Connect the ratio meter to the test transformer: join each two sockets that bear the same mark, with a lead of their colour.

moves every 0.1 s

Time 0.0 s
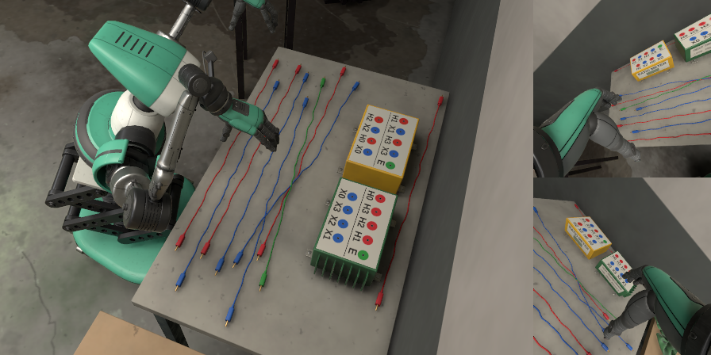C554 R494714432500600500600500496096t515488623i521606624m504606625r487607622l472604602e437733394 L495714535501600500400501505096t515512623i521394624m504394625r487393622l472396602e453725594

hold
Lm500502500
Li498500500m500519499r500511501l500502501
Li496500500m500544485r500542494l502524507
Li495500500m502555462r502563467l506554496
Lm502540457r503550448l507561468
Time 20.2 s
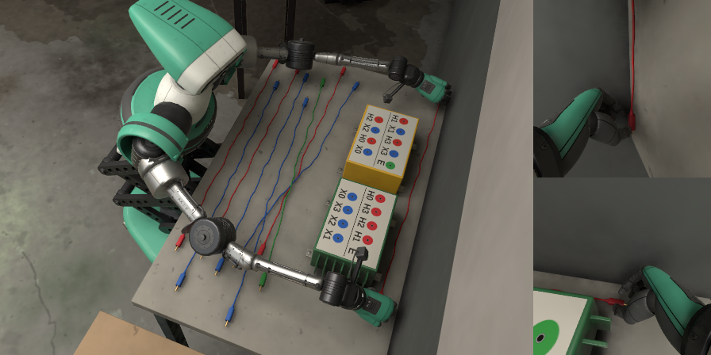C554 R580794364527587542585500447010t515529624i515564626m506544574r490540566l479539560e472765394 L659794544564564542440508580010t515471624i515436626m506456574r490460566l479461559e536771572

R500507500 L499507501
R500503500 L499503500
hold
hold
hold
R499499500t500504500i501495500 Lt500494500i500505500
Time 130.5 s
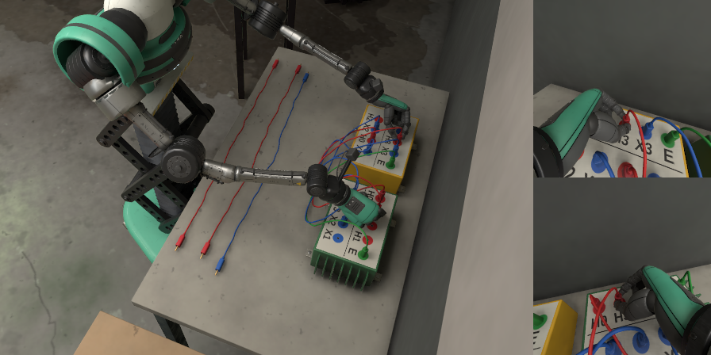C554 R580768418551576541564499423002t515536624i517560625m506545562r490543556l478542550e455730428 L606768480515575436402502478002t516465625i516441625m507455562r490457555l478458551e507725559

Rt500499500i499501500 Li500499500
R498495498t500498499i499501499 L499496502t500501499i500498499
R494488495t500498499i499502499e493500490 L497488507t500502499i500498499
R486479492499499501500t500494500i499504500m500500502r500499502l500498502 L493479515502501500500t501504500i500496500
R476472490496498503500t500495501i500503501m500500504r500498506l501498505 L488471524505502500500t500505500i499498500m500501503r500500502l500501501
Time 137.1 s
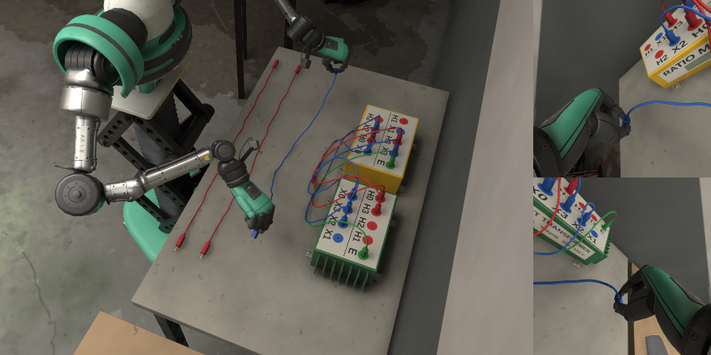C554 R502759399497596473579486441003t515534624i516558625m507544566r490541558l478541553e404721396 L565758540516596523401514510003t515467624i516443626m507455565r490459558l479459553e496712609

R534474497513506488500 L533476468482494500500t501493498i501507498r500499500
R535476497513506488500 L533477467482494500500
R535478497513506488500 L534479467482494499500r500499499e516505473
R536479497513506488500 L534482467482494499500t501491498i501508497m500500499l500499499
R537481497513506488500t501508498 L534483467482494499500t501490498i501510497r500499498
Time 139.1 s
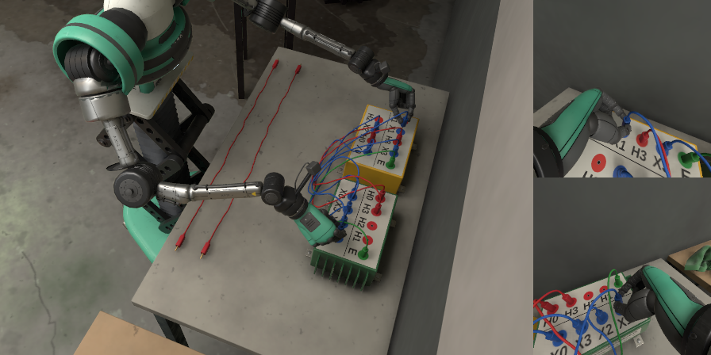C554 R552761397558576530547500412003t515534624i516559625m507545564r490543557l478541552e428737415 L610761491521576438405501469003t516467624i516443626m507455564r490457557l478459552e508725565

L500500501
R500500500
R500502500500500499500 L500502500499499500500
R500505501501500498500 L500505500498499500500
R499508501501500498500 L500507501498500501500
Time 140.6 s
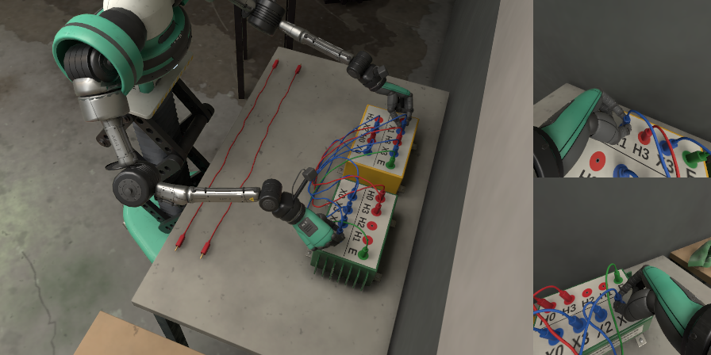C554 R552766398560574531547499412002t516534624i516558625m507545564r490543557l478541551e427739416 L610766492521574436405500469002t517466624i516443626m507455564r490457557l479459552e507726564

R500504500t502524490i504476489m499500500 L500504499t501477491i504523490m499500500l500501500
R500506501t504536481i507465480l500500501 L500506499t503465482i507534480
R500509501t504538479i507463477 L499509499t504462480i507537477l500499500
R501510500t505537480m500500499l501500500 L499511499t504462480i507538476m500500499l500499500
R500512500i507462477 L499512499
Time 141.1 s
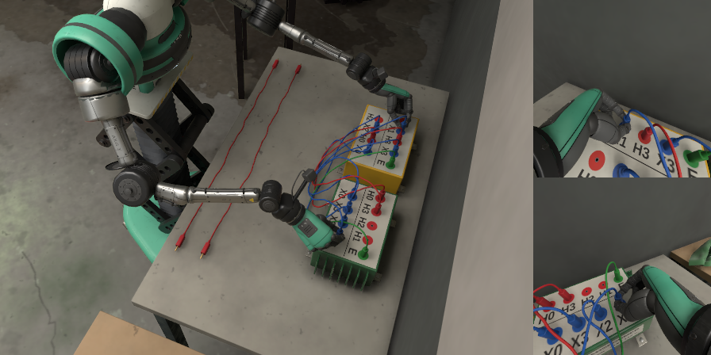C554 R552767398560573531547499412000t515536623i517558625m506545564r490543557l478541552e427739417 L610767491521574436405500469000t517465624i517443625m506455564r490457557l478459551e506726563

R500515501 L499515499i508538476
R500517501r499501499l500500499 L499517499l500500499
R501516501 L499519499
hold
R501516501 L500516499
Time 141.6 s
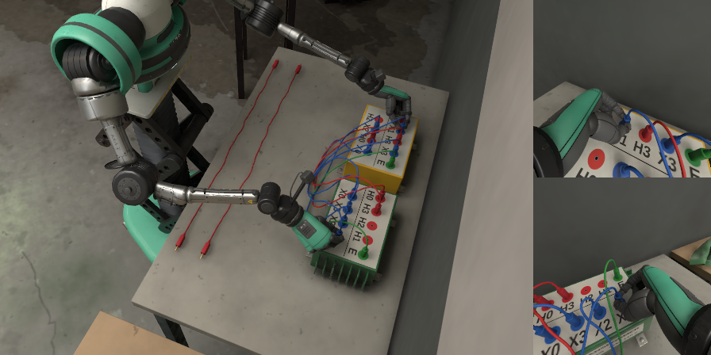C554 R552769398562573531547498412000t517537623i517558625m506545563r490543556l478541551e427740418 L610769491522573435405501469000t517464624i516443625m506455563r490457556l478458551e506727562

hold
hold
R501510501e499499497 L500510499
R501505500 L500505499
R501501500 L501501499
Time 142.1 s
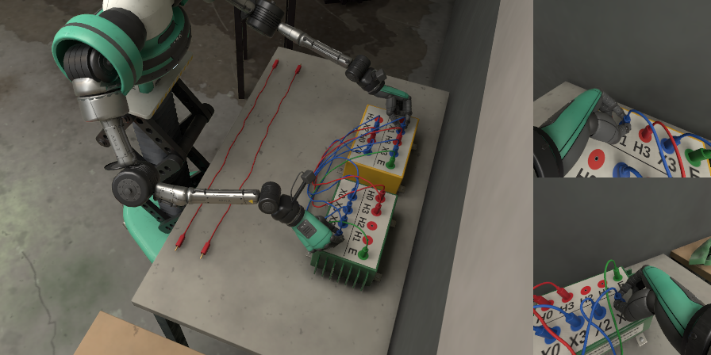C554 R552768398561573531547499412000t516537623i517558625m506545563r489543556l478541551e427739416 L610769491522574436405500469000t517465624i516443625m506455563r490457556l478458551e506727563

R501499500 L500498500
R501499500 L500498500
Lt504465482i507535479r500499499
R500499500 Lt504468484i507532482m500499499
Rt504531485i506468483l500501500 Lt503475490i505525488m500499498r499499498l500499499
Rt503523490i504475488m500501498r500501499l500501499 Lt502482493i503519492
Rt503517494i503481492 Lr499500500l501500500
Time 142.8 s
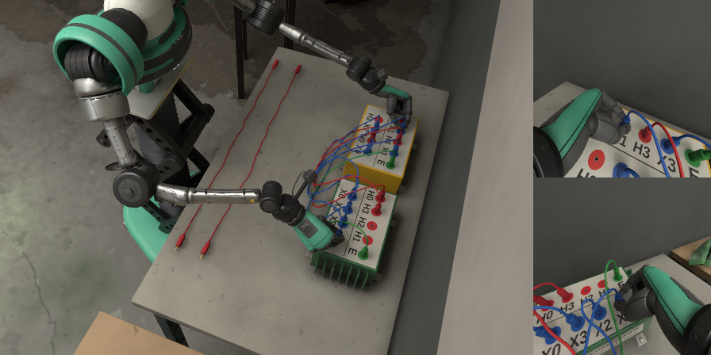C554 R552768398560574531547499412000t515536623i516558625m506545562r489544556l478542550e427739416 L610768491521574436405500469002t516466624i516443625m506454561r490456555l477457550e506727563

Rm500500499r500500499 Lm500500501r500500501
Rm500500501r500499500l501500500 L500498500
hold
Lt503479492i504520491
Lt504475490i505524489l500500501
Lt505471487i506528486
Rt502510497i502491497 L499499501t502485495i503515494
R500501500t500501500i500499500 L499501501t500501500i500499500l500500499
Rt500499500i500501500
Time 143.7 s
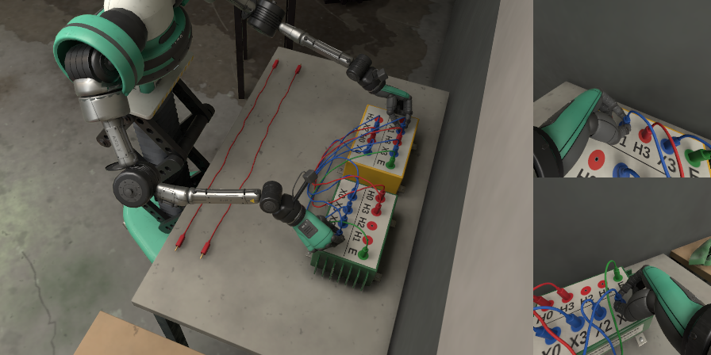C554 R552768398560574531547499412003t515534624i516558626m506546562r490543555l478542550e427739416 L610768491521574436405500469003t516467624i516443626m506454562r490456556l478458551e506727563

R500500500t500499500i499502500 Lt500502500i499499500
R497496499t500498500 L499496503t500502500i500499500
R493488498t500497500i499502500 L497489507t500503500i500498500
R485478496498499502500t500497500i500503500 L492479515502501500500t500503500i500496500
R476469495495498504500 L485471525506502500500t500502500i499495500m500501503r500502502l501500501
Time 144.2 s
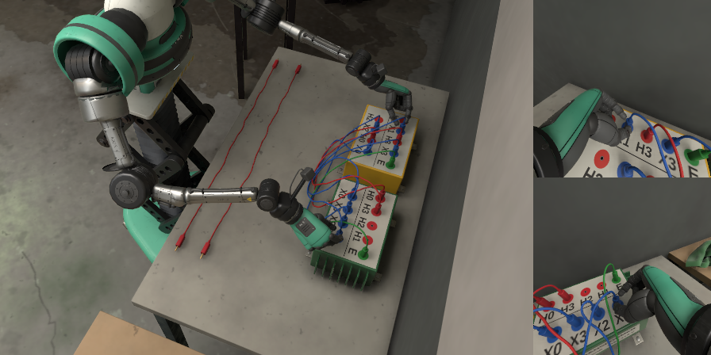C554 R550765397560574531547499412008t515531624i515561626m506546562r490543555l478542550e424738414 L609765493521574436405500469008t515470624i516440626m506454562r490456556l477458550e506727568

R469467497492496507500m500501503r500499502l500499503 L479468531511504500500r500501503l501502505e498492542
R467472500489494511500m500499505r500498506l501497504 L474472535516506500500m500502507r500502507l501503505
R466479502486493513500m500498508r500497506l501498504 L472478536518507500500m500503506r500500504l501502506
R464484503486493513500m500499505r500499506l501498504 L470484537519507500500m500501506r500500502l500500502
R462489505486494513500m500498505r500500504l500499505e478481482 L468490537519507500500m500499505r500500502l500500502
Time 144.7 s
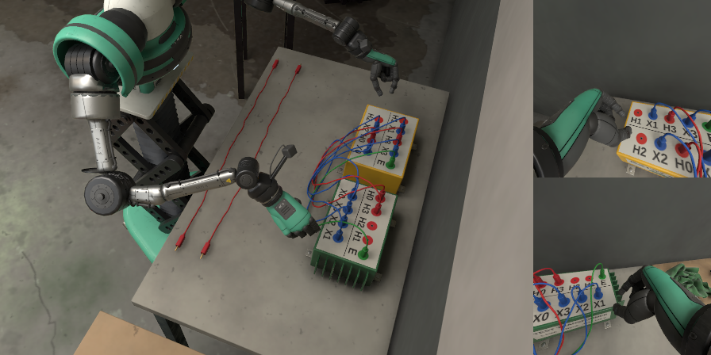C554 R533752396544588520555491417009t515530624i516564626m506544569r490540561l479540554e413731404 L597752511518587455403508477010t515471624i515435626m506458570r490458562l478461556e503722589

R461493506486494513500m500499504r500500504 L467493538520507500500l500500502
R461497507486493514500r500500502 L466497538520507501500r500500502
R461502507486493514500r500500502l501500501 L466501538520507501500r500500502l501500502
R461505507486493514500m500501501 L466503537519507500500
R461508507486494513500 L466506537519507500500r500501501
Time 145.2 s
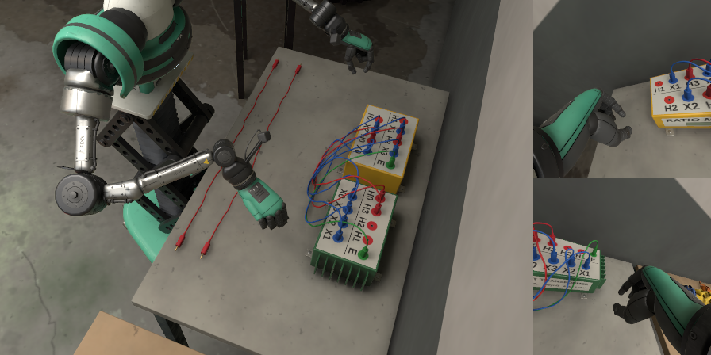C554 R510750399519598497568485428009t515530624i516564626m506543574r490541566l479539559e402722397 L578750534515598489401515494010t515471624i515435626m506456574r490458565l479461559e496714608

R462511508486494513500 L466509537520507500500r500501501
R462513508486494513500 L466511537520507501500
R464516507486493514500 L466513537520506501500
R465518507486493514500 L467516536519506500500
R466521507486494513500 L468519535519507500500
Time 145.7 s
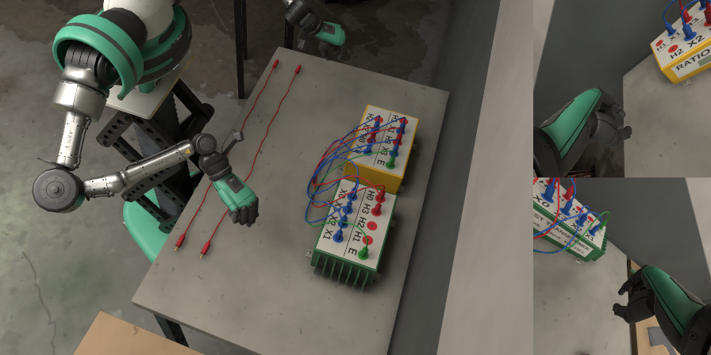C554 R490758402498596473579485441009t515530624i516564626m506544574r490541566l479539559e393714394 L561756555517596521402515511010t515471624i515435626m506456574r490459566l479461559e486701621

R467523506486494513500 L469521535519507500500
R469526506486494513500 L469524534519506500500
R471529506486494513500 L470527532519506500500
R474531506486494513500 L472531530519506500500
R476534505486494513500 L474535528520506500500
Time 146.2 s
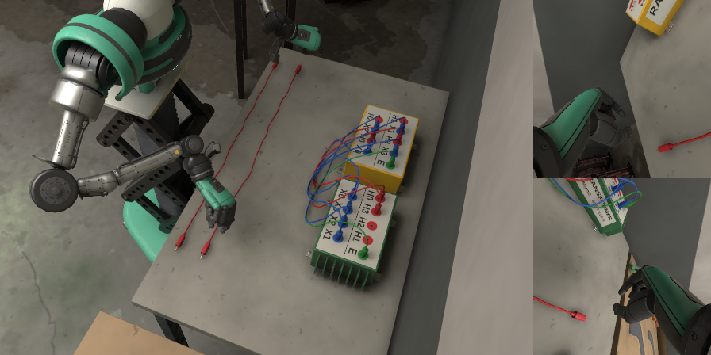C554 R473772404481583448588491453009t515530624i516564626m506544574r490541566l479539559e389716396 L545769573522583551404509527010t515471624i515435626m506456574r490459566l479461559e481693626

R481536504486494513500 L478539524519506500500
R485537503487494512500e504521512 L482542519518506500500
R490534502489495510500e506519511 L488539513515505500500
R495528502493496507500 L493531506510504500500e500524492
R498519501496498504500 L497519502505502499500
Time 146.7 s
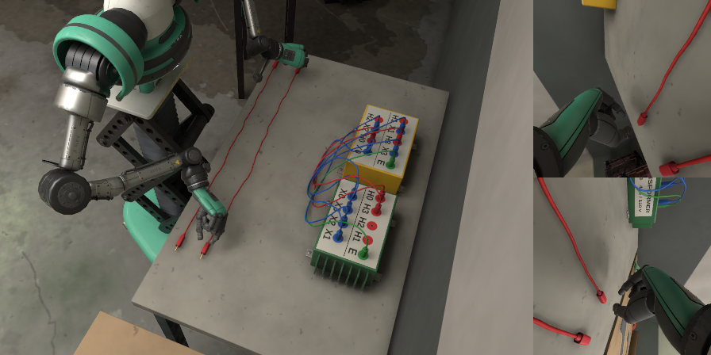C554 R466789405472566430593500463009t515530624i516564626m506544574r490541566l479539559e391726402 L537788583528566570407500537010t515471624i515435626m506456574r490459566l479461559e479705624

L500508500
R500502500
L500499500
hold
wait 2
L501500500
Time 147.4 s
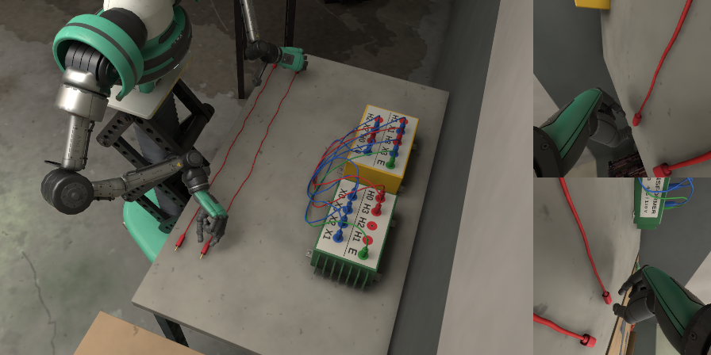C554 R466791405472564429593500463009t515530624i516564626m506544574r490541566l479539559e391727403 L537790583529565571407500537010t515471624i515435626m506456574r490459566l479461559e479707623

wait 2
L500500500
hold
R500501500 L500501500
R500504500 L500505500
R500509501 L501509500501499501500
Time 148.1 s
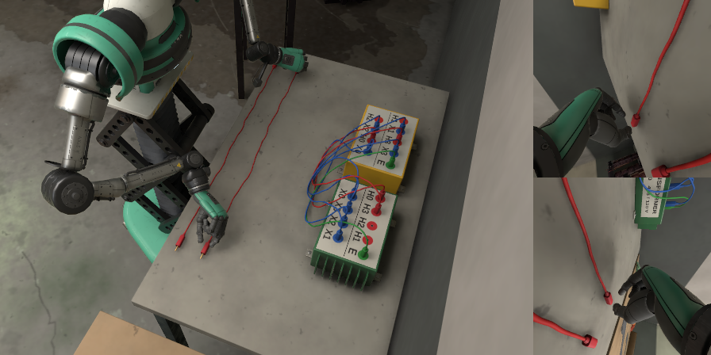C554 R466792405472564429593500463009t515530624i516564626m506544574r490541566l479539559e391727403 L537792583529564571407500537010t515471624i515435626m506456574r490459566l479461559e479708623

R500512501 L501512500
R500512500 L501512500500499500500
R500510500 L500510500500499500500
R499507500 L500507500
R500504500
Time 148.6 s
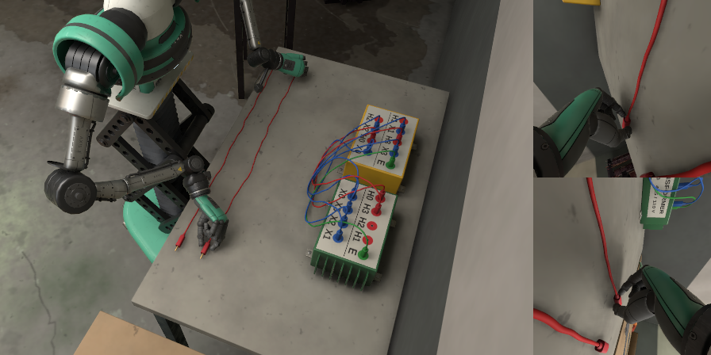C554 R466797405472564429593500463009t515530624i516564626m506544574r490541566l479539559e392730405 L538797583527564572407499536010t515471624i515435626m506456574r490459566l479461559e479712621

L500501500
R500500500i499501499
hold
Rt500502500i500497500 Lt500498501i501504500
Rt500504500 Lt500496501i501506500
Rt500504500i500496500 Lt500495500i501507500
Rt500504500i501495500 Lt500494499i501508499
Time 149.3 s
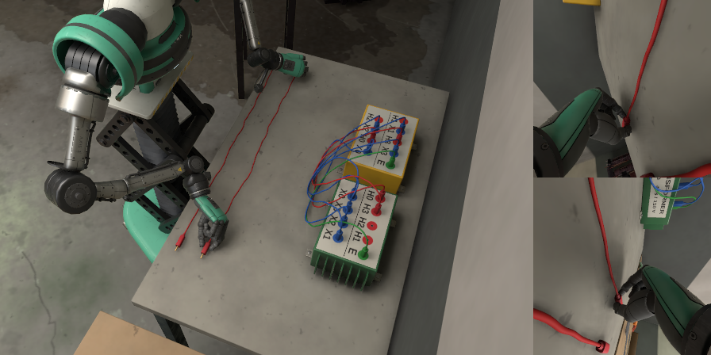C554 R466798405472564429593500463005t515533624i515561626m506544574r490541566l479539559e392730405 L538797583527564572407500536006t515468625i515438626m506456574r490459566l479461559e479712621

Rt500504500i501495500 Lt500494499i501508499
Rt500499500i500498500 Lt500499500i501506499
Rt501505499i501494498m500500499r500500499 Lt500495498i501509497
Rt501510497i502490496m500500497r500500497l500501498 Lt501490496i502513495m500500497r500500497l500500498
R500499501t501508497i501493497l501500497 L499499500t501485495i503516494l501500497
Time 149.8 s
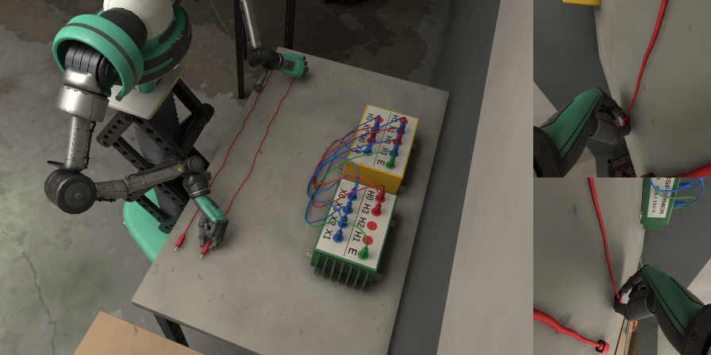C554 R466798405472564429593500463002t515534624i516559625m506544573r490541565l479539559e392730405 L538797583527564572407500536002t515466624i516442626m506456573r490459565l479461559e479712621

R502492503501501499500t501506498i501495498m500500497r500500497l501500497 L499492497498499500500m500500497r500500497
R505482505503501497500m500500497r500500497l500500498 L499483494496498500500t501488497i502512496m500500497r500500497l501499497
R512470507507502494500m500500497r500500497l500500498 L502471488491497500500t501493498i501508497m500500497
R519461508510504492500m500500497r500500497l500501498 L505463482486496500500t501494499i501507498m500500497r500500497l500500498
R527457507513505490500 L510459478484495500500t501493498m500500497r500499497l500500498
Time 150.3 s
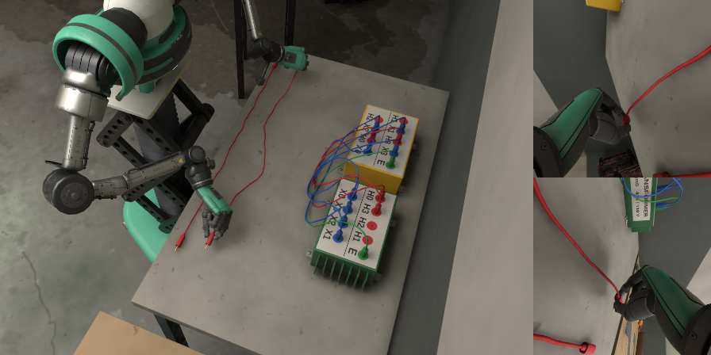C554 R469789408474571434592497461003t515534624i516559625m507544569r490540561l479539555e392727403 L538788579525571566406503533002t515466624i516442626m506456569r490459561l479460555e480705623

R534457504514505489500m500500497r500501498l500501499 L514459475483494501500t501493498m500500497l500499498
R539460502514505489500e517500496 L519461473482493501500
R541463500513505489500e521504499 L522463472482493500500r500499499
R544466499513505488500e523508502 L524466471482494500500
R545468498514506488500e526510505 L525468470482494500500
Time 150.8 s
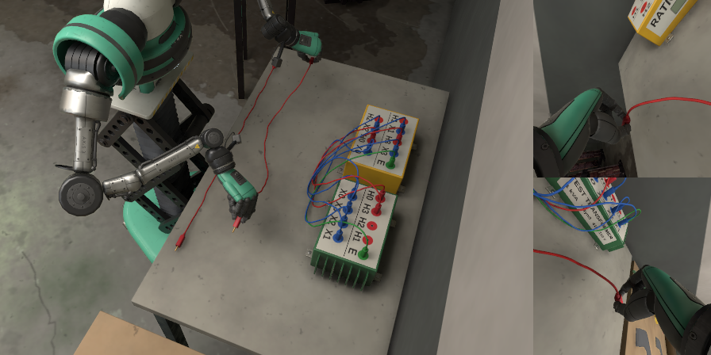C554 R491767410486590458586490450003t515534624i516559625m507544565r490541559l478540553e401728402 L548767563518590540402511519002t516466624i516442626m507456565r490458558l479459553e483700624

R546470497514505489500e529510506 L526471470482494500500
R547472496514505489500e531509508 L528472469482494500500
R548475496513505488500r500501499l500501499e532508509 L529474469482494500500
R548476496513505488500t501508498i501493498m500500499 L529475468482495500500e515514484
R549479496514505488500t501509497i501491497m500501498r500501498l500501498 L529478468482495500500e516515481
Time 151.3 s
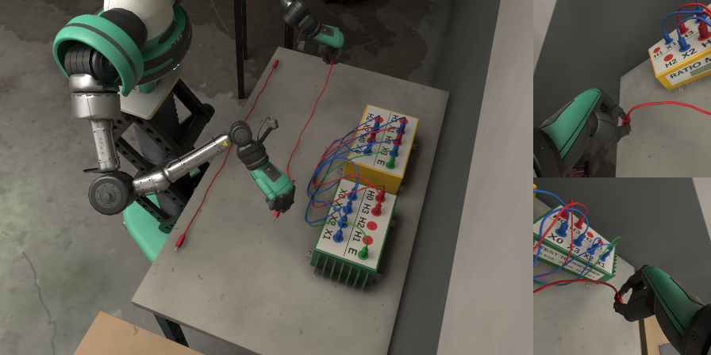C554 R517753409503598482578487439002t515534624i516559625m507544565r490542558l478541553e418733406 L562753545514598510401514504002t516466624i516442626m507456565r490458558l479459553e490707617

R549480496514505488500t501510497i501490497 L530479467482494500500e516517478
R550482496513505488500t501512496i502488496 L531481467482494500500m500500499
R550483495513506488500t501513496i502487496m500500499 L531483466482494499500
R551487496513506488500r499501499 L530487466482494499500t501491498i501509497
R552489495513505488500 L531489465482494500500t501490497i501511496m500499499r499499499l500499499
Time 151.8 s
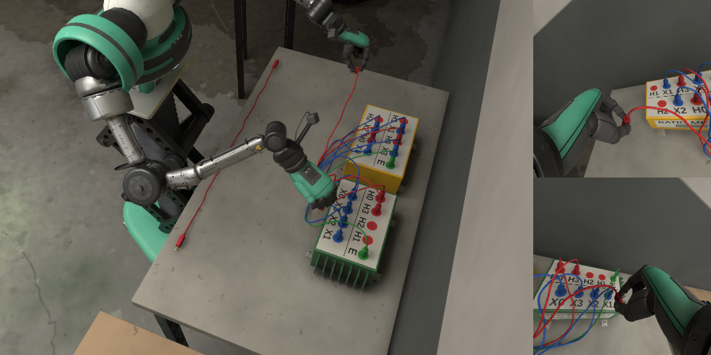C554 R544743408523597506569488429002t515535624i516558625m507545563r490543556l478541551e437732414 L578743526514597479401512489002t516466624i516442626m507456565r490458558l479459553e498716603

R552493496513505488500 L531493465482494500500t502488496i502512495m500499498
R552499496513506488500 L531499464482493499500t502487495i502513495r500499498
R549511497513506488500 L528511467482493499500t502485495i502514495l500500499
R544523497513505488500 L524524472482494499500
R530536498513505488500 L515536482483494499500e493518486
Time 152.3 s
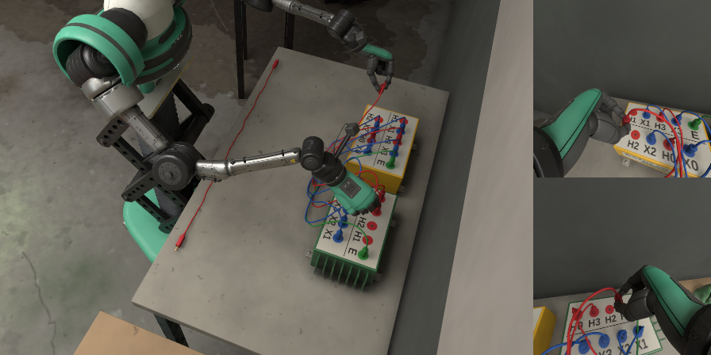C554 R571745407543586527561494421002t515535624i516558625m507545563r489543556l478542551e453728423 L593746507517585451403505475002t516466624i516442626m507455563r490457556l478458551e503724586

R515543499511505489500 L507542492485495499500e488518495
R504539499508505492500 L501536498489496500500e488516499
R499528498504503495500 L499526501493497500500e490511500
R498515499t501512497i502488496 L499513501t501488497i502512496
Rt501507498i501492497 L499505501t501493498i501508497
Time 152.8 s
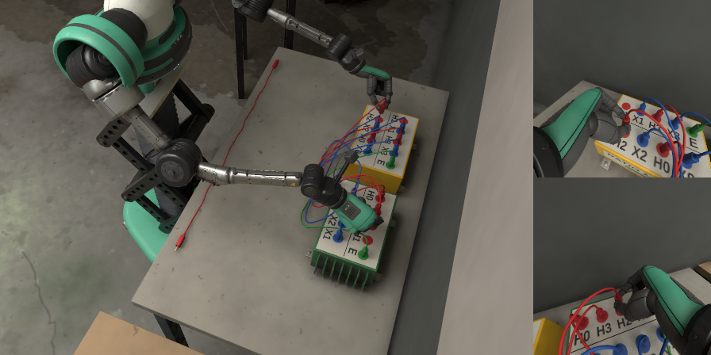C554 R576760407555576535556498417002t515535624i516558625m507545563r489543556l478542551e452732427 L595761504521575438405500469002t516466624i516442626m507455563r490457556l478458551e499731584

Rt501506498i501494498 Lt501494498i501507498m500500501r500500501
Ri501493498m500500501r500499501l501500501 Lm500501501l501500501
Rm500499502 Lm500501502r500501501
Li501507498
R500502500502500499500 L500502499
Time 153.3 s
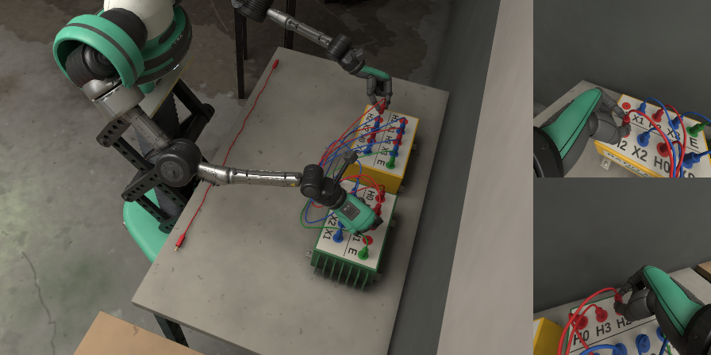C554 R576761407555576534555497417002t515534624i516559625m507544565r490542557l479541552e452732428 L595761504521576438405500469002t516466624i516442626m507456565r490458557l479458552e498731584

R500505499504500499500 L500505498
R499508499505500499500 L499507498
R499508499 L499509499
R499508500502500500500 L500509500
R500507501 L500507500
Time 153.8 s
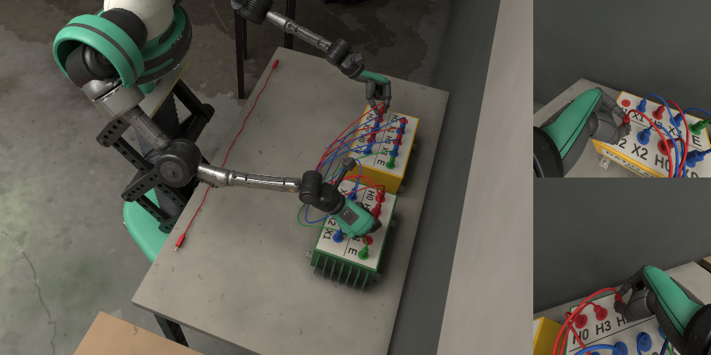C554 R576764407556573539555502417002t515534624i516559625m507544565r490542557l479541552e452733428 L595765504521576438405500469002t516466624i516442626m507456565r490458557l479458552e498732583

R500506500 L500505500
R500505500 L499505500
R500505500t500508498i501492497r500500501 L500504500
Rt500509498i501491497m500501499r500501500 L500503500t500492498i501508497r500500501l500501501
Rt501511497i502489497r500501499 Lt500491498i502510497m500500499r499500500
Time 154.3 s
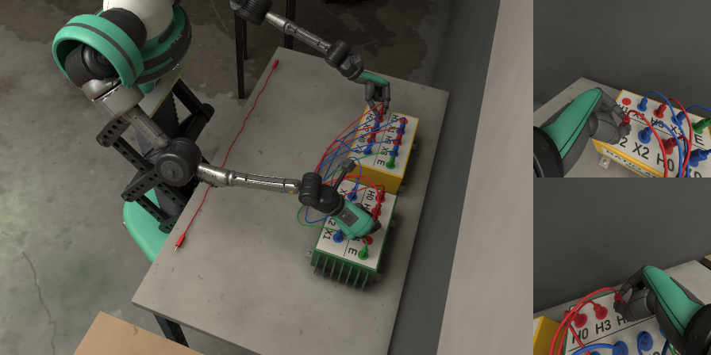C554 R576765407556573539555502417002t515534624i516558625m507544565r490542558l479541552e452733428 L595766504521575438405501469002t516466624i516442626m507456565r490458557l479459552e497732583

Rt501513496i502488496l500500499 Lt500489497i502511496r499499499l500500499
Rt501514495i502486495m500500499 Lt501487496i502512496m500499498
Rt501515495i502486495r500500499 Li502513496
Lt501485495i502514495
Lr500500499
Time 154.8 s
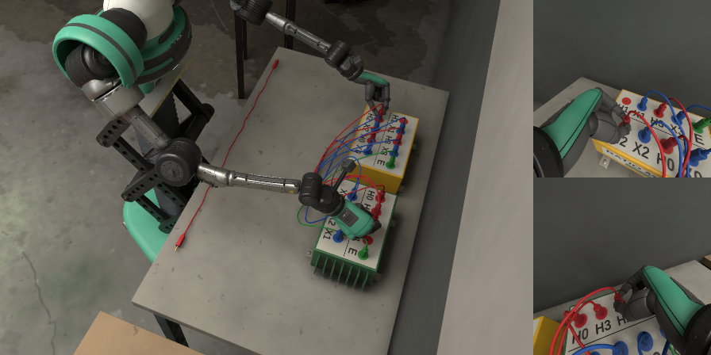C554 R576765407556573539555502417002t516535624i516558625m507545563r490543556l478541551e452733428 L595767504521576438405501469002t516466624i516442626m507455563r490457557l478459551e497732583

R499504500t502522492i504479491 L501502499t502478492i504522491m500500501r501500500
R499506500t504534483i507468482m500500501r500500501l500500501 L501504499t504466484i507533482r500500501l500500501
R499509500t505539479i508463477 L500505499t505461479i509538477r500500501
R499512500m499500500r500500499l501500500 L500508500t505461478i509538476r500500499l500499500
R499514500 L500511499t505461479i509539476m500500499
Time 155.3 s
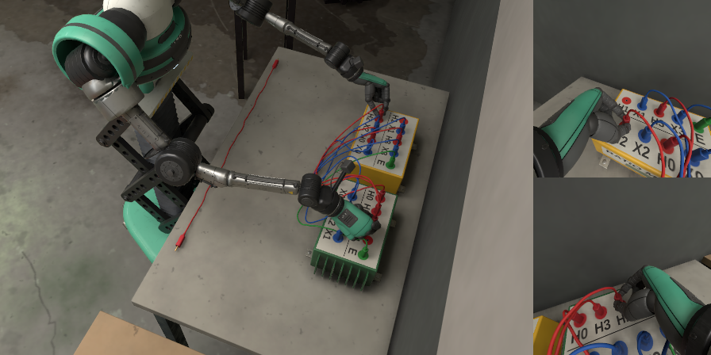C554 R576767407556573539555501417000t516536624i516557625m507545564r490543557l478541552e452733428 L595768504521575438405501469000t516464624i516443626m507455564r490457557l478458552e497733583

R500514501t505539479i508462477m500500499l500500499 L500513499
R500517501500500501500 L500515499500500501500
R500519501 L500515499
R499520501 L500516499
L500516498
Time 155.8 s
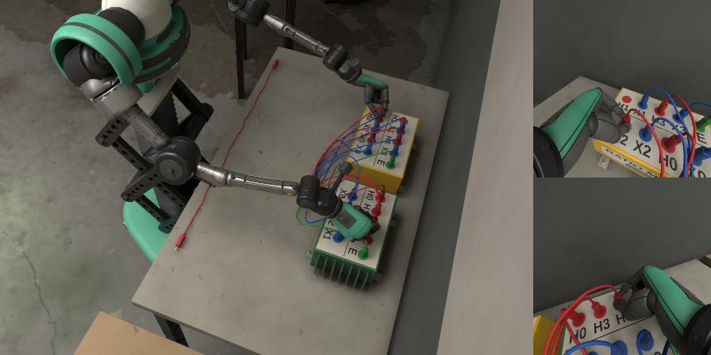C554 R576768407558572538555500417000t518536624i516558625m507545563r490543556l478541551e452733429 L595769504522574437405502469000t517464624i516443626m507455563r490457556l478458551e497733582

R500519501
hold
hold
hold
R500520502
R500521502
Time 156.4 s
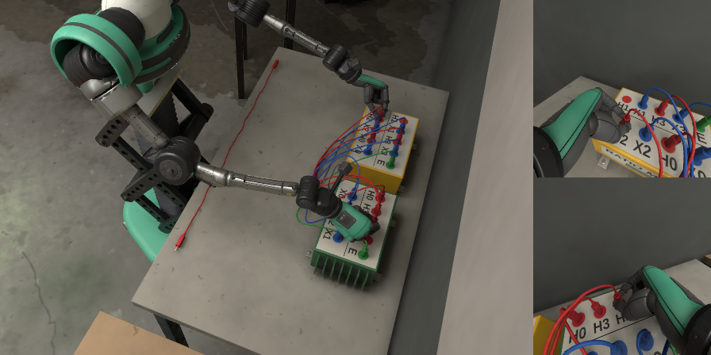C554 R575769407558572538555500417000t518536624i516558625m507545563r490543556l478541551e452733429 L595769504522574437405502469000t518464624i516443626m507455563r490457556l478458551e496734582

R500522501
hold
hold
hold
R501512501 L501510498
R501506501 L501505499
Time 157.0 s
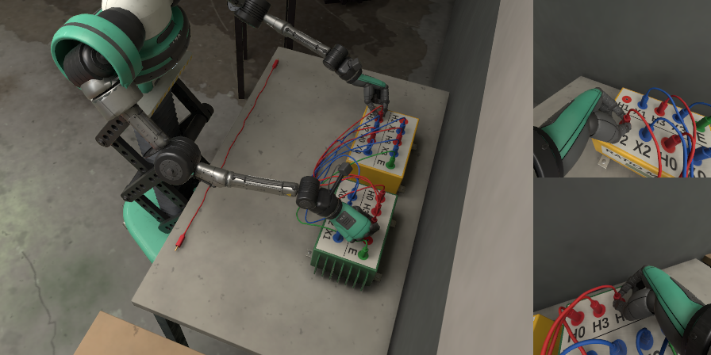C554 R576769407558572538555500417000t518536624i516558625m507545563r490543556l478541551e452733429 L595769504522574437405502469000t518464624i516442626m507455563r490457556l478458551e497734582

R501502500 L501501499
R501499500 L501498499
R500499500 L501498499
R500499500
Rt503534484i507467483m500500499r500501500 Lt504465482i508536479
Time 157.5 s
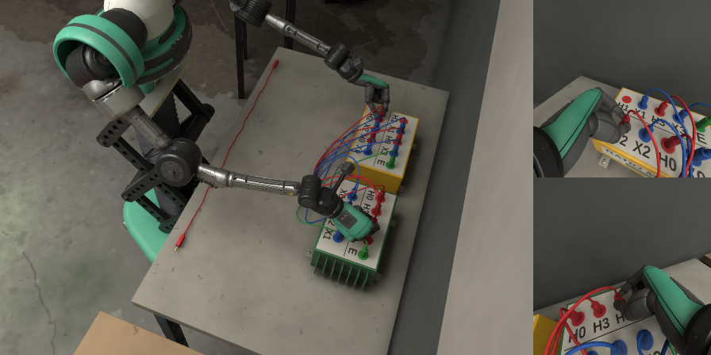C554 R576768407556573538555501417000t516536624i516558625m507545563r490543556l478541551e452733429 L595769504521575438405500469000t516464624i516443626m507455563r490457556l478458551e497733582

Rt502526489i505474488m500501498r500501499l500501499 Lt505462479i509539476
Rt501522492i504478491 Lt504470486i507531484
R500500500t501516494i503484494m500500502r500499501l501500501 Lt501489496i502511496
R500501500t500504498i501497498m500498506r500498506l501497505 L500500500t500501500i500499500
Rt499495500i499505500m500498510r500497509l501498506 Lt500501500i500499500
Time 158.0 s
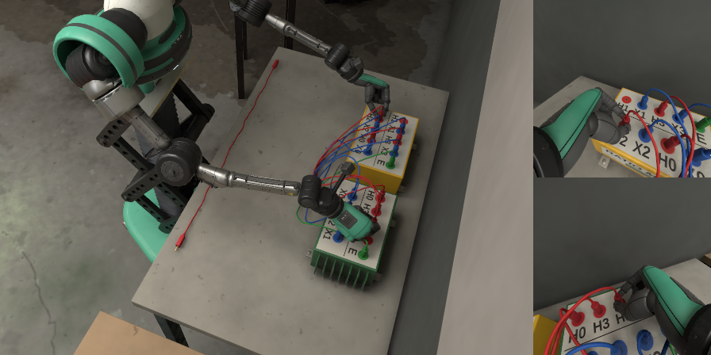C554 R576768407556573539555501417003t516534624i516559625m507544566r490541559l478540553e452733429 L595768504521575438405500469003t516466624i516441626m507455563r490457556l478458551e497733582

R499499500t499494500i498507500m500499507l501498507 L500498501t501501500i500498500
R495492498t499494500e495500493 L498493504t501501500i500498500
R490485495t500497500m499500502r500500504e489502490 L496485509501500500500t500505499i499495499m500500502r500501501l500501501
R480476493497499502500i500501500m499500502r500500505l500500502e482506487 L490477517503501500500t499505500m500499504r500503503
R469470493494498505500t500501500i500499500m500500502r500500502 L484472525506502500500t499503500m500500505r500502506l500502503
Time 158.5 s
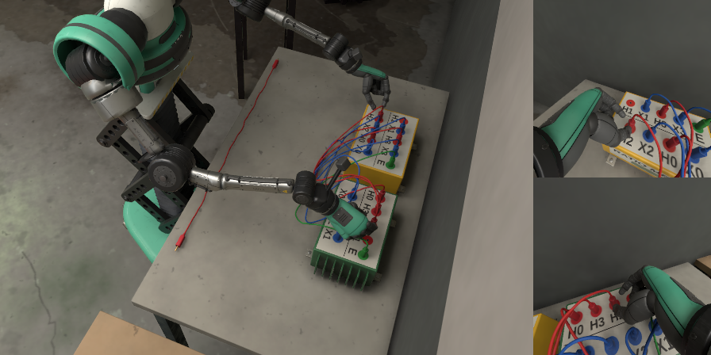C554 R570761405555575537556500417011t515528624i515565626m506543572r490540568l479539559e447734425 L593761509521577440405502469011t516471624i515436625m507454566r490459558l478459552e496731587

R460470496491496508500m500500502 L478471529511504500500i500499500m499502507r500501504l501502506e497481536
R456474499488495510500r500500498 L474474531515506500500r500500503l501501504e497476536
R453481501486494511500 L471480532517506500500r500500502e494475535
R451485502486494512500 L469485533518506500500m500500502r500500502l500500502
R449490504486494512500 L468490533518506500500m500500502r500500502
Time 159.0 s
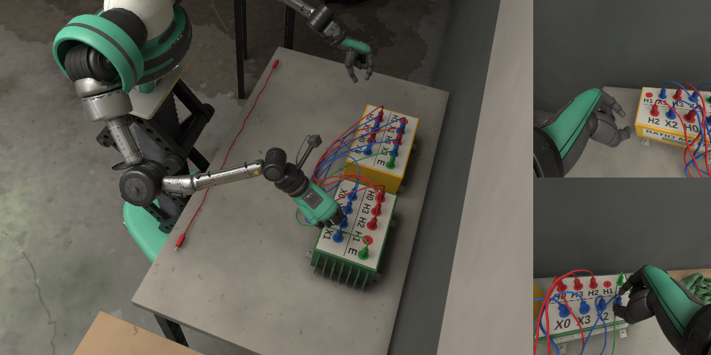C554 R548751404539589523562493422010t515529624i515564626m506543574r490540566l479539560e432737416 L580751524518589459403509478010t515471624i515435625m506457572r490460563l478460557e493720606

R449494505485494512500 L467493533518507501500m500500502r500500502
R449497506485494512500 L466496533518507501500m500500502r500500502l501500501
R449500506486494513500 L466500533518506501500r500500502
R449502506486494513500e467490483 L465503533518506500500
R449504505486495512500e466487483 L465504533518506500500
